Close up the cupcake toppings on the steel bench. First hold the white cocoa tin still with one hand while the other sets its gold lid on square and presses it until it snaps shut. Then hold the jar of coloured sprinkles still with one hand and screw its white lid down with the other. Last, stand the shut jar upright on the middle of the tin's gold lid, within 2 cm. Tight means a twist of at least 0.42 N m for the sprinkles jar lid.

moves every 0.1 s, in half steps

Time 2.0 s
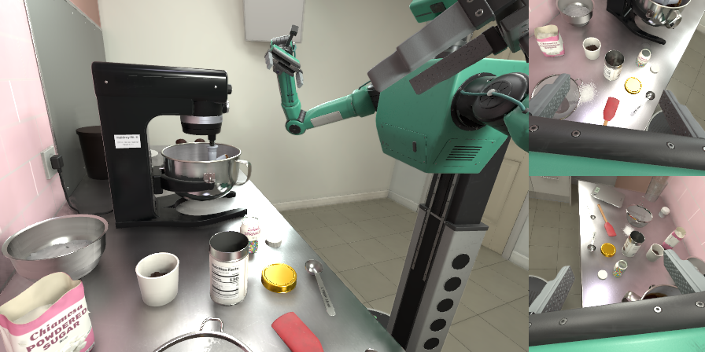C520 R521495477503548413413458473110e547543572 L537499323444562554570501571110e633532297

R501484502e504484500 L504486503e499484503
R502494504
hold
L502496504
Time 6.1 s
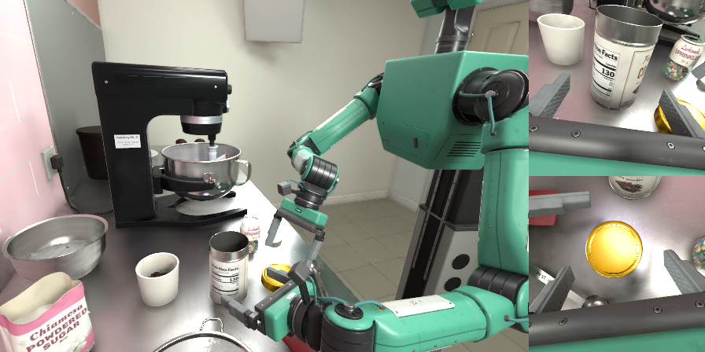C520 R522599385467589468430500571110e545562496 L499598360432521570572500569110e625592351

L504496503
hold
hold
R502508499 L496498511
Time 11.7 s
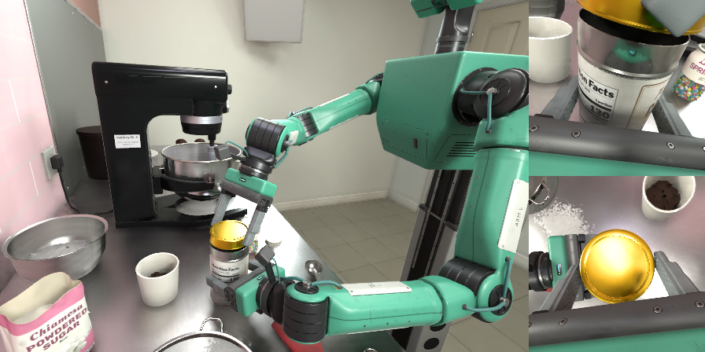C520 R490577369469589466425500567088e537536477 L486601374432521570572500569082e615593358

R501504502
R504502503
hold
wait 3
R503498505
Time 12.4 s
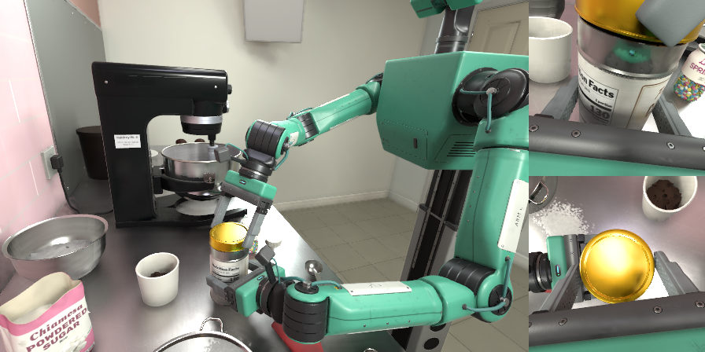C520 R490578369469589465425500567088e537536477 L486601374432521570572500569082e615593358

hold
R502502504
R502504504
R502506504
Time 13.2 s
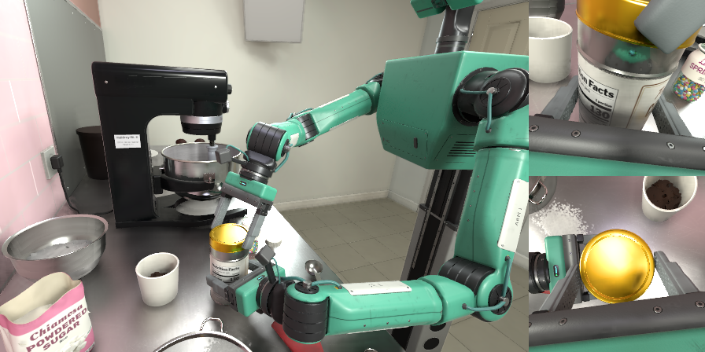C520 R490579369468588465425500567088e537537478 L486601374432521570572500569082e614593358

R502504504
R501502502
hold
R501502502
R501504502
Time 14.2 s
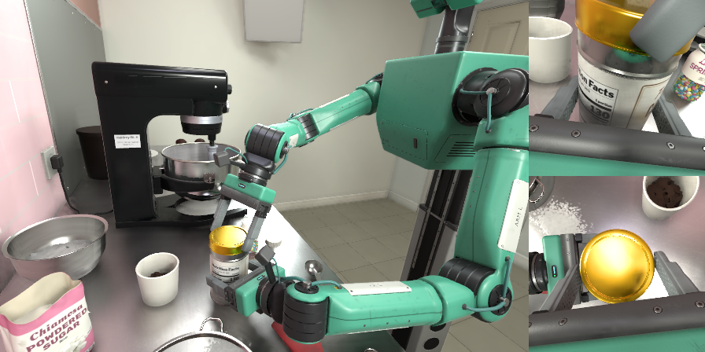C520 R490580369469589465425500567088e538537477 L486601374432521570572500569082e615593358

R502502504
R502508504
R502510504
R502510504
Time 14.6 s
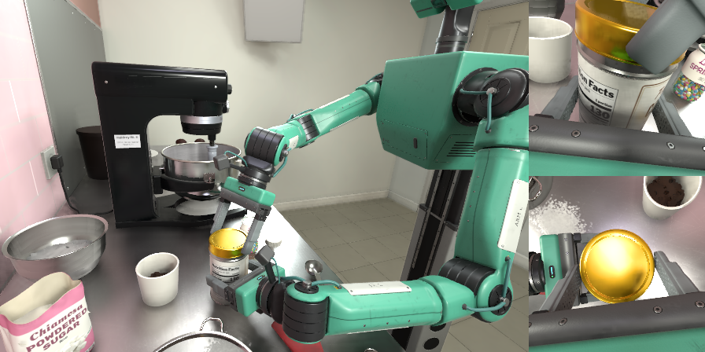C520 R490582369469589465425500567088e538538477 L486601374432521570572500569082e615593358

hold
hold
hold
R502502504500502500521
hold
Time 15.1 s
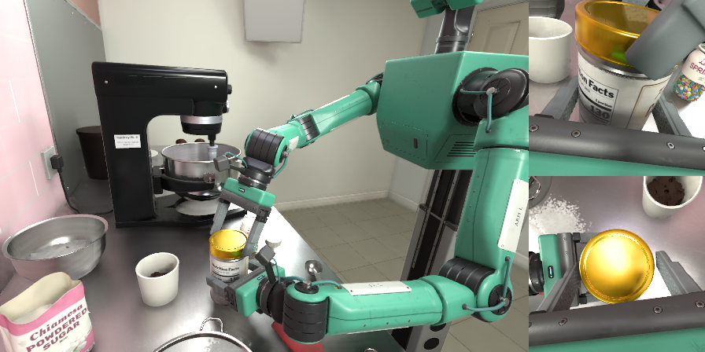C520 R489582369469589466426500567103e538538477 L486601374432521570572500569082e614593358

hold
hold
R504492503
R503486501
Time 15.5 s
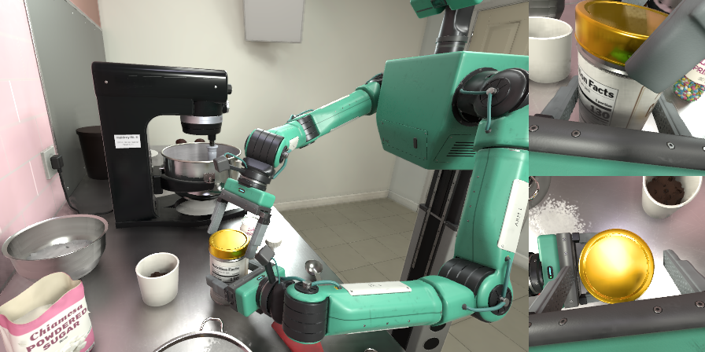C520 R489582369469589466426500567109e538538477 L486601374432521570572500569082e615593358

R502478499
R500470500
R500468500
R500472500
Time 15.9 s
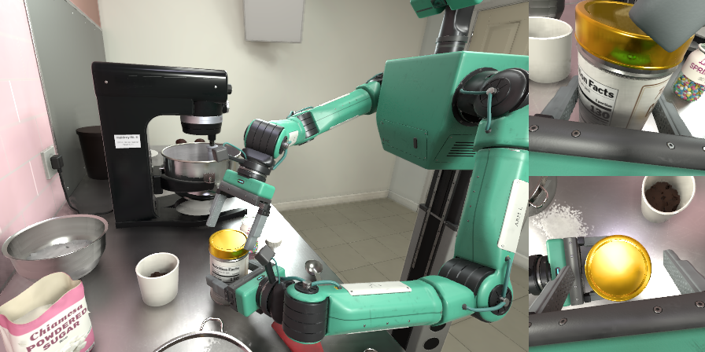C520 R489577369469589466426500567109e537535476 L486601374432521570572500569082e615593358

R503482501
hold
hold
R502498504500500500460
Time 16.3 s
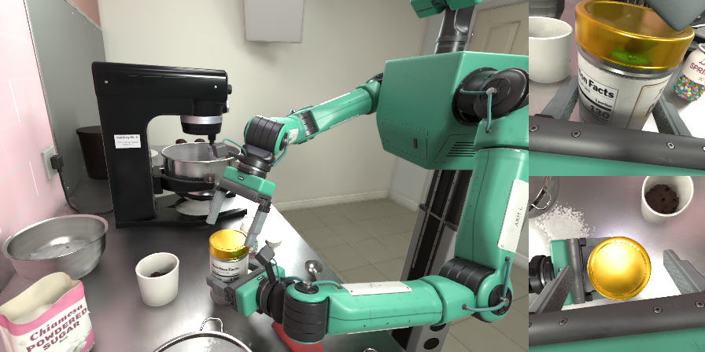C520 R489575369469589466426500567109e537534476 L486601374432521570572500569082e615593358

R502498504500500500460
R504496503500500500460
R504496503500500500465
hold
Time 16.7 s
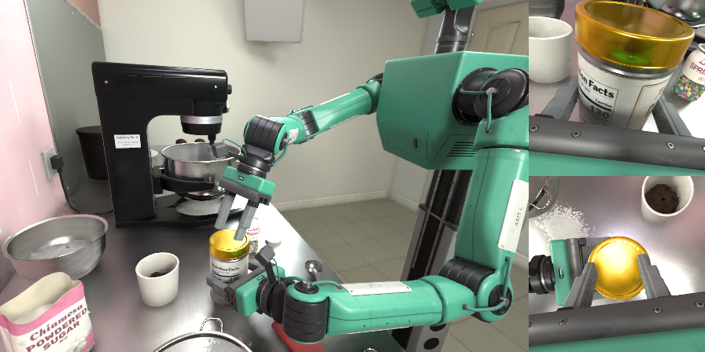C520 R489575369469589466426500567051e537534476 L486601374432521570572500569082e615593358

hold
hold
R501502502
R500508500
R502516499
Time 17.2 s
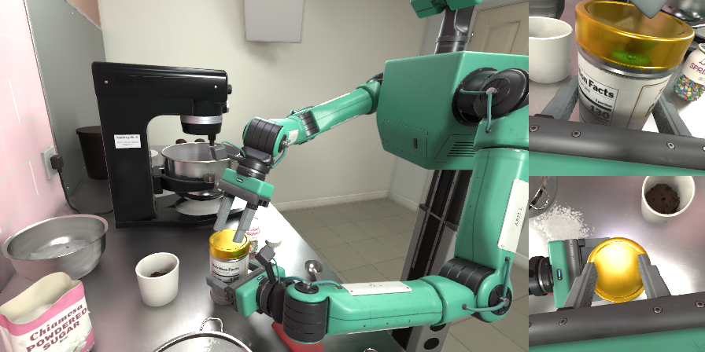C520 R489577368469589466426500567051e537534475 L486601374432521570572500569082e615593358

R502522499
R501524502
R500532504
R500538504
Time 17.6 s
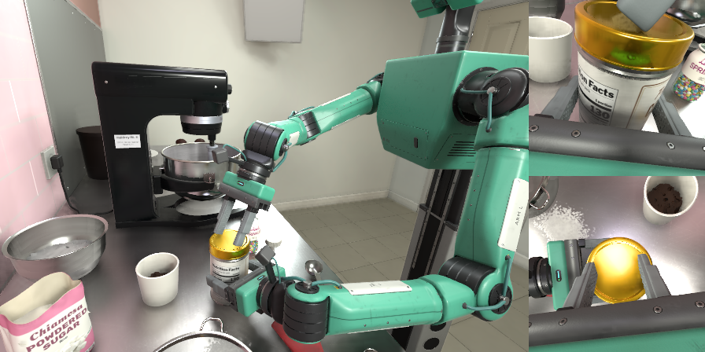C520 R489578368469588465426500567051e538535475 L487601374432521570572500570082e614593358

R499542503502500499500
hold
R497542504
hold
hold
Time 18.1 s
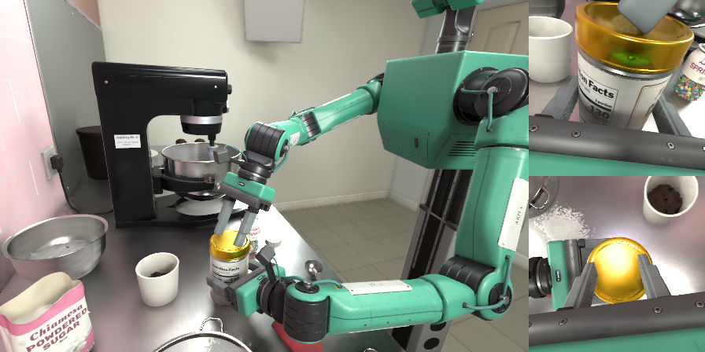C520 R489578368468588464426500567051e538536475 L487601374432521570572500570082e614593358

R497528504 L502496504501502502528
R500510504
R505488515505500497500e497500504
R515466531506500495505 L501498502500500500500
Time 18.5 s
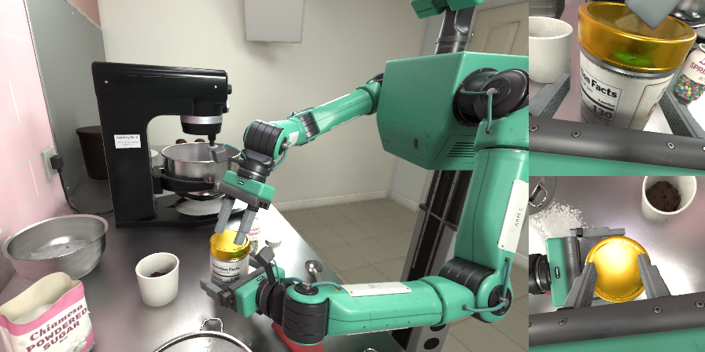C520 R489577369470589467426500567051e538536475 L486601374432521571572500569110e614593358

R531464556508500494500 L509494500
R544482579511500490510 L517490494
R551502593512500488500 L533488476e516498492
R554512598514500487514 L546484456
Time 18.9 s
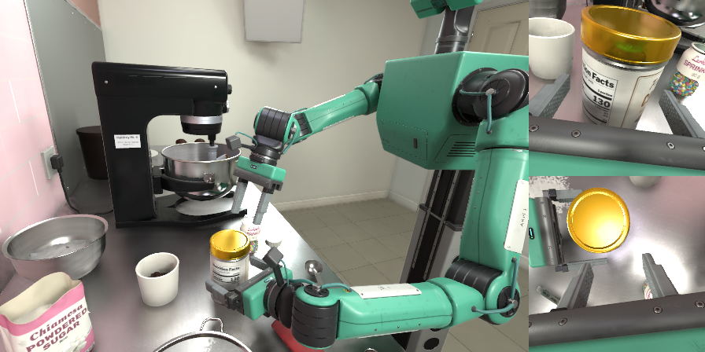C520 R498574386476593474426500567065e533538488 L491599370432521570572500569110e617593356

R554516598515500486500 L559482443
R555518598517500485505 L569478440
R557518601517500485500e499528567 L570480466500498500500
R555518600515500486504 L565484502500496500500
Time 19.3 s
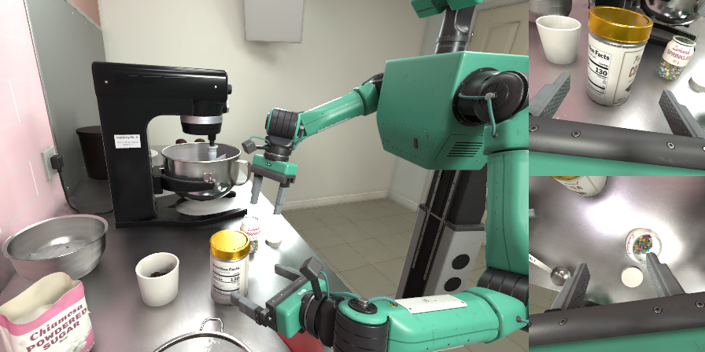C520 R510578407486598485426500567074e532543504 L505595360431521570571500570110e629592351

R548528590515500486500 L559490545500492500500
R539542572515500486504 L553494574501490502500e568520550
R527562547515500486500 L551498589501490502500e565520562
R515574526514500487500 L552498590500490500500e565514562
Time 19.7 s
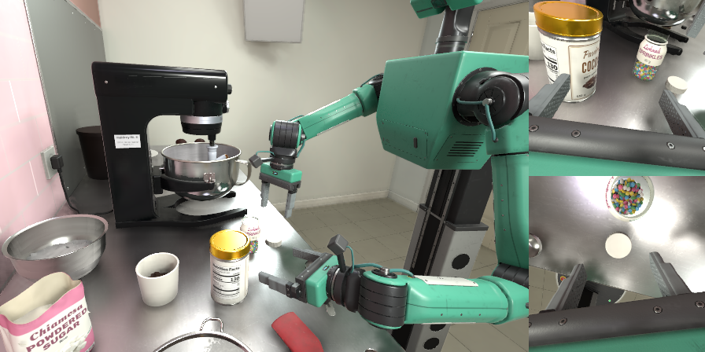C520 R517589420495600495426500567078e533549514 L517594375426521564566500576110e645596359

R508566512511500490500 L550498587500492500500e563510558
R505546506506500495500 L547496580500492500500e555508556
R504522503503500496500 L536496562500494500500
L524498542501496502500
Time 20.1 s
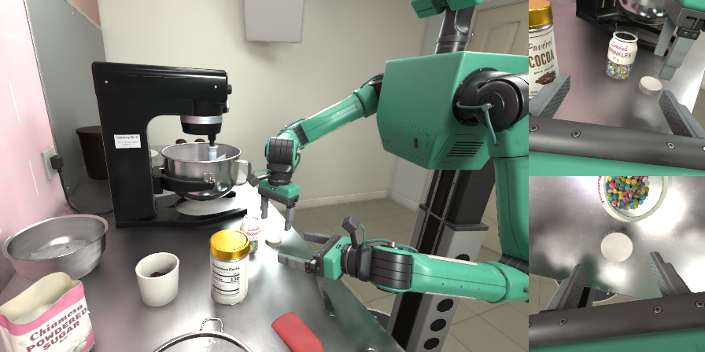C520 R517598421500600500426500567078e535552512 L525594389423521560561500579110e658597371

L510498522
L503498507500500500500
hold
hold
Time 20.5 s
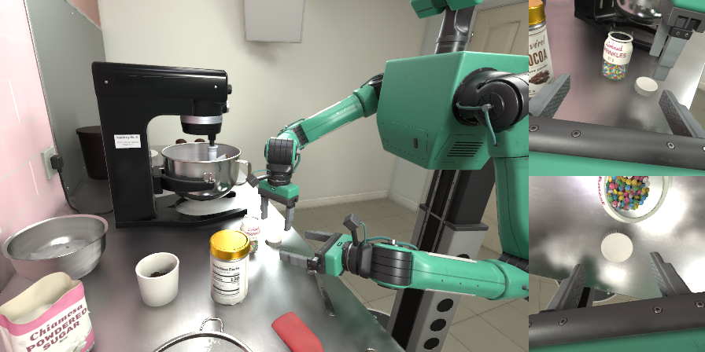C520 R517598421500600500426500567078e535552512 L526594391422521559561500580110e660597373

R501510502
R502526504
R502542504
R501550502
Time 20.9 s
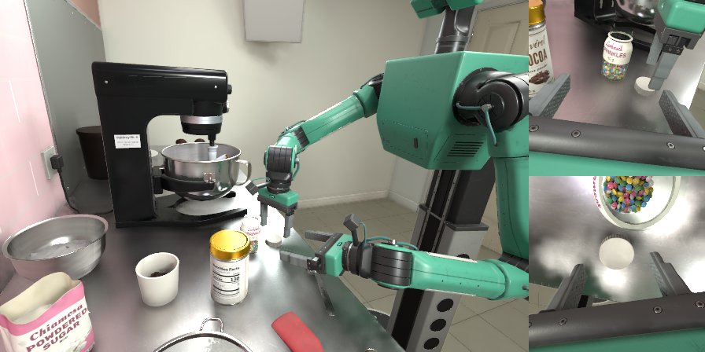C520 R517605421500600500426500567078e536554512 L526594391422521559561500580110e660597373

R501546502
R502536504
R502524504
R503514501
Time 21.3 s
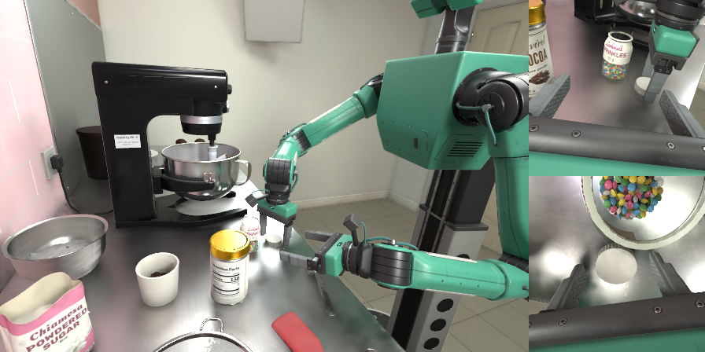C520 R517612421500600500426500567078e538557512 L526594391422521559561500580110e660597373

R503506501
hold
hold
R502498504500500500460
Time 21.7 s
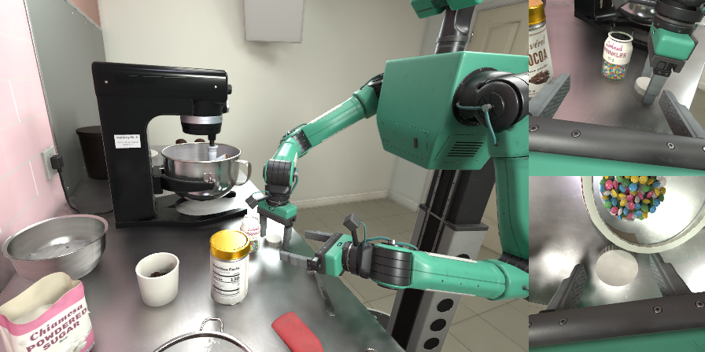C520 R517613421500600500426500567078e539557512 L526594391422521559561500580110e660597373

R502498504500500500460
R501498502500500500460
R503498501500500500460
R503498501500500500490
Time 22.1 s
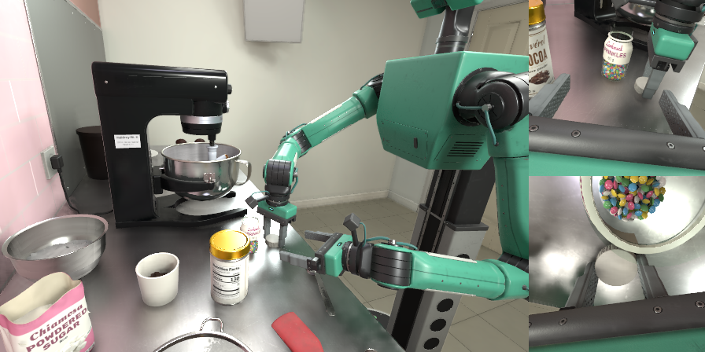C520 R517613421500600500426500567047e539557512 L526594391422521559561500580110e660597373

R501498502498500501490
R501498502498500501490
hold
hold
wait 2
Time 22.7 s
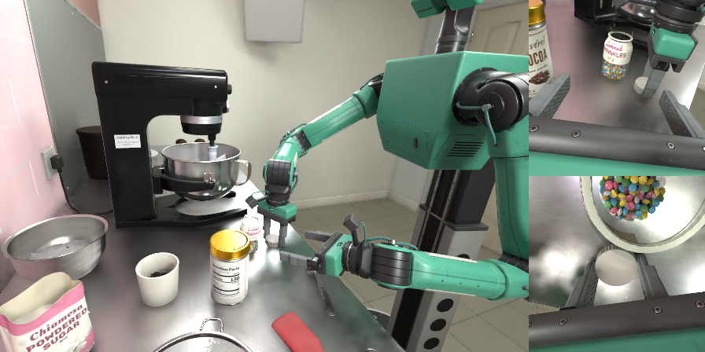C520 R517613421500600499426500567047e539558512 L526594391422521559561500580110e660597373

R502484504
R502468504 L500500504
R503440501 L494500510
R503418501 L485502516
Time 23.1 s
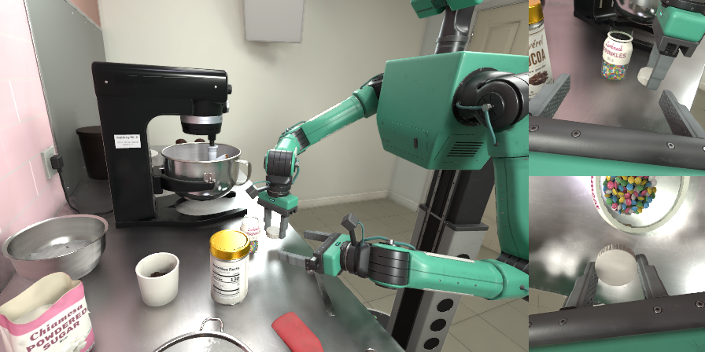C520 R517604421500600499426500567047e537555513 L525594392422521559561500580110e659598373

R500402500502496499500e481464493 L472506525
R497400499502488499500e480460490 L460508532
R488412494500466500500e476452487 L452510538
R477428489500446500500 L449512542
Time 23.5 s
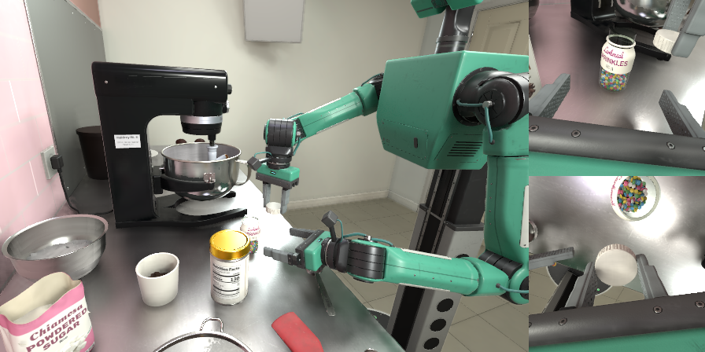C520 R515584420500600500415500552047e532546511 L516597399422521559561500579110e651600376

R462454481500430500500 L454510538
R452474474500418500500 L460508532
R449486471500414500500 L474506524
R449492473498420501500 L487502515
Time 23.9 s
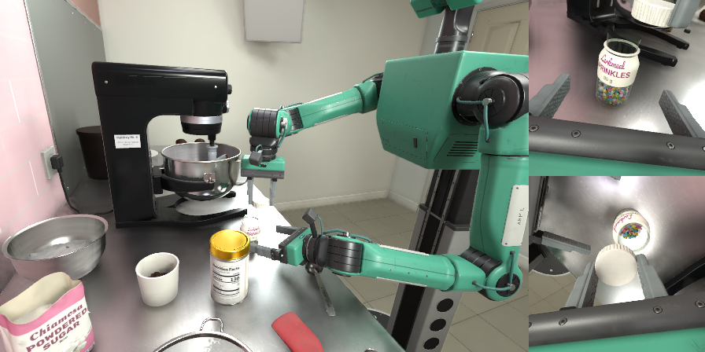C520 R504579414500600500400500495047e528534505 L508599405422521559561500579110e643601380

R462494481498440501500 L496500506
R475496490500460500500
R489498496500480500500
hold
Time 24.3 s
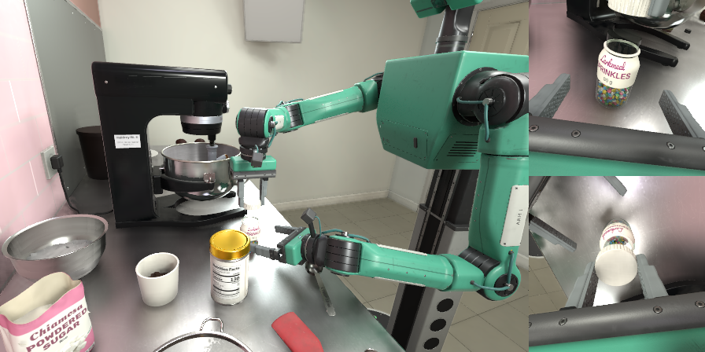C520 R500579411500600500405500470047e527530500 L507599406422521559561500579110e642601380

hold
R502498504501486502500 L492500511
R501498502500468500500 L480502518
R501496502500444500500e499496498 L469506528
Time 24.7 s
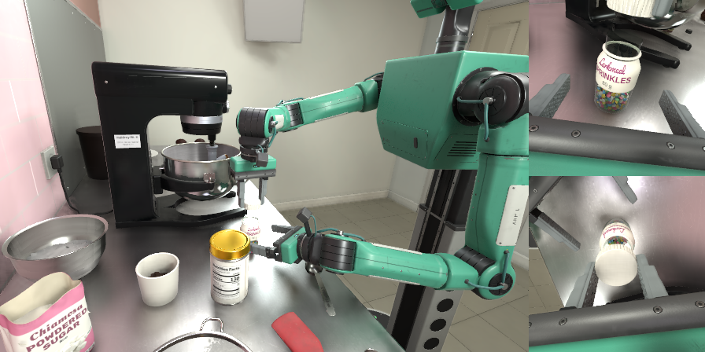C520 R499579411500600500411500454047e527529500 L504600408422521559561500579110e640601381

R502498504500422500500 L462508532
R504498503500410500500 L464508531
R504498503500404500500 L471506527e466500521
R503496501500402500500 L482502518e476500518
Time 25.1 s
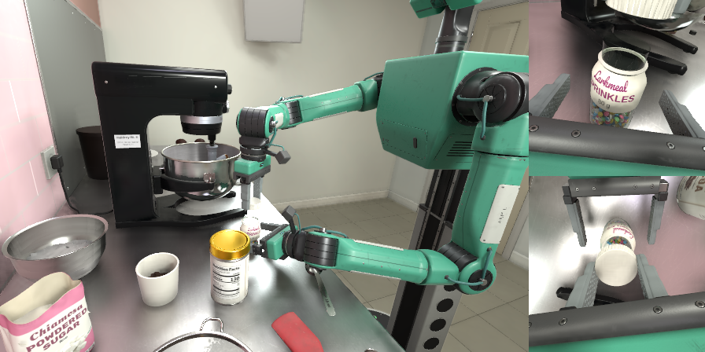C520 R500579411500600500452500412047e526527501 L497602414422521559561500579110e633602385

R501496502500402500500 L490500511
R503498501500400500500
R503498501502400499500 L499500503
R501498502502404499500
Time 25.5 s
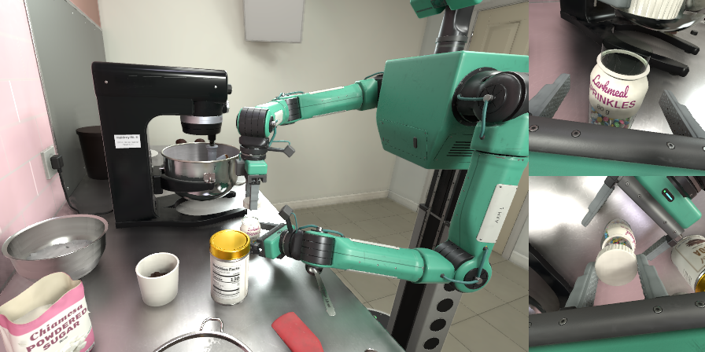C520 R499579411500600500533500405047e525523501 L495602415422521559561500579110e631602387

R503498501500412500500e499496498
R504498503500434500500
R504496503500458500500 L504496503500500500460
R501496502500478500500 L503496501500500500460
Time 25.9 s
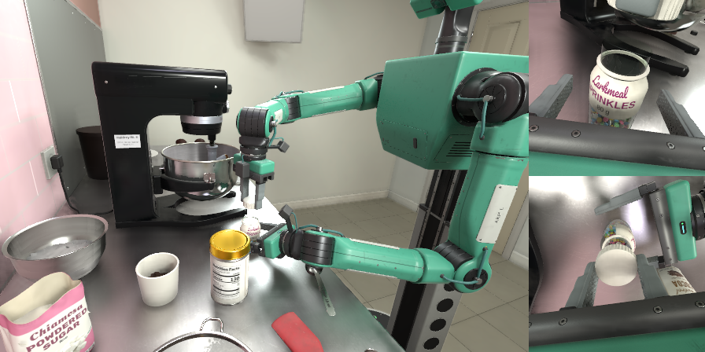C520 R500579411500600500568500427047e525522501 L496602415422521559561500579104e631602387

L503498501500500500460
L501498502500500500460
L501498502500500500460
L501498502500500500490
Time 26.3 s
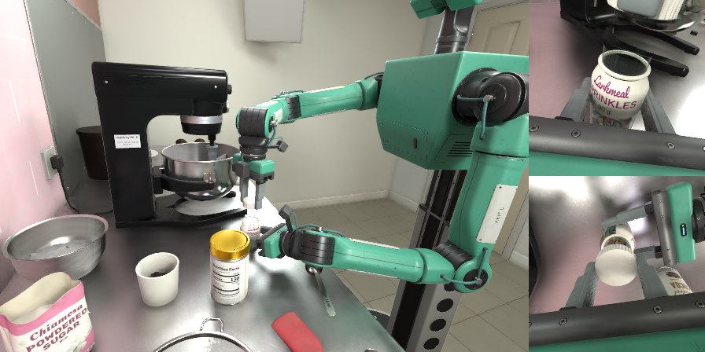C520 R499579411500600500570500429047e525522501 L495602415422521559561500579056e631602387

L503498501500500500490
L503498501500500500490
hold
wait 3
R503506501
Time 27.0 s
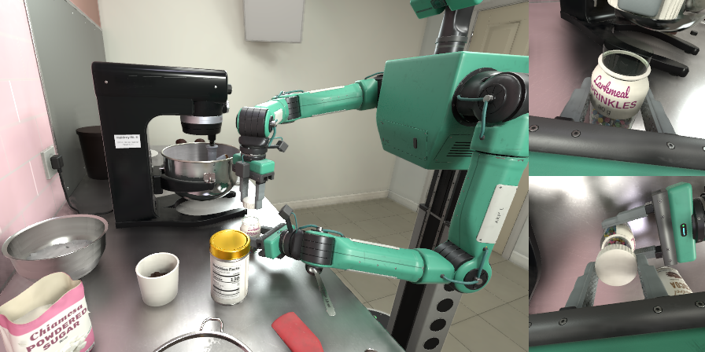C520 R499579411500600500570500429047e525522501 L496602415422521559561500579056e631602387

R503512501
R503518501
R500524500
R500524500
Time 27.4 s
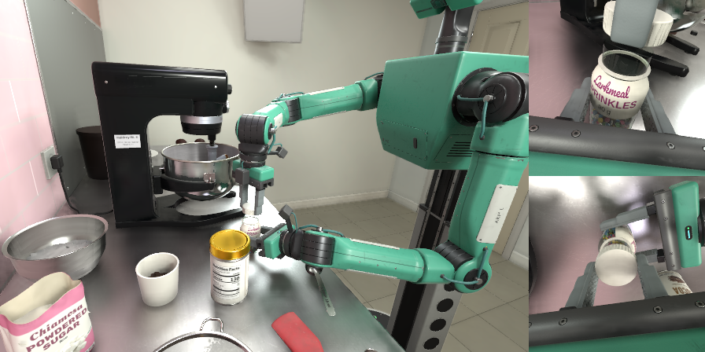C520 R499584411500600500570500429047e526524501 L496602415422521559561500579056e631602387

R501520502
R504516503
R504512503
R501510502
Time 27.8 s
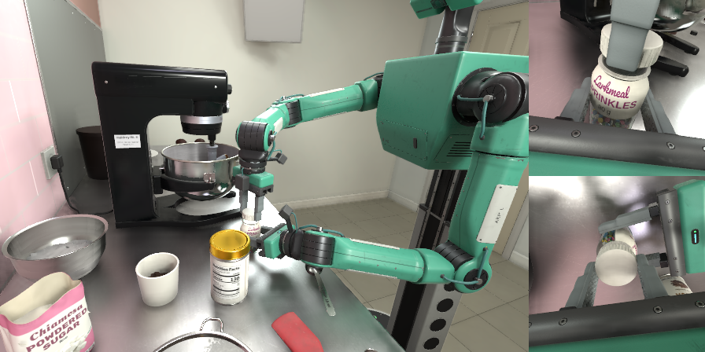C520 R499588411500600500570500429047e526526500 L496602415422521559561500579056e631602387

R501506502
hold
hold
hold
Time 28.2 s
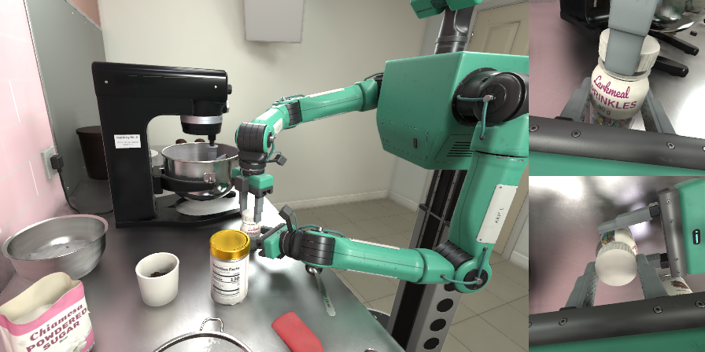C520 R499588411500600500570500429047e526526500 L496602415422521560561500579056e631602387

hold
hold
hold
hold
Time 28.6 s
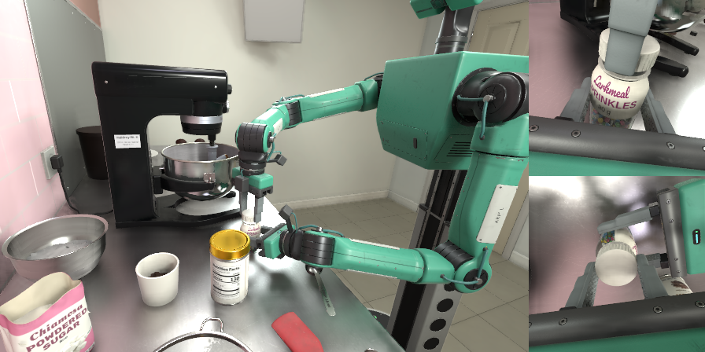C520 R499588411500600499570500429047e526526500 L496602415422521560561500579056e631602387

R504502503501516502500
R502504504501536502500
R502506504500566500500
R502506504500592500500
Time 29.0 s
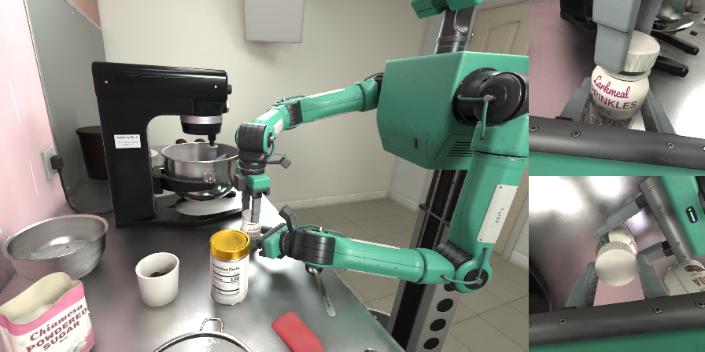C520 R499588411500600499540499408047e527527500 L496602415422521559561500579056e631602387

R502506504501602502500e508522498
R504506505501604502500
R504506505500606500500
R504506505500608500500
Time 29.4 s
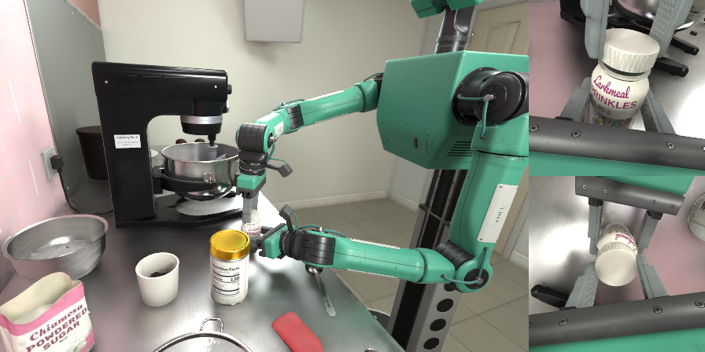C520 R499588411499600500473499404047e528531501 L496602415422521559561500579056e631602387

R504504503500608500500
R504504503500608500500e509524496
R505504502500608500500
R505504502500606500500
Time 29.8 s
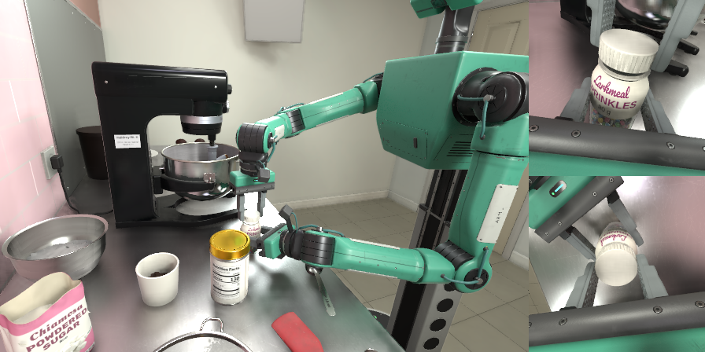C520 R499588411499600500408499461047e529535500 L496602415422521559561500579056e631602387

R505504502500606500500
R504504500500606500500e514530493
R504504500500606500500
R504504500498608501500
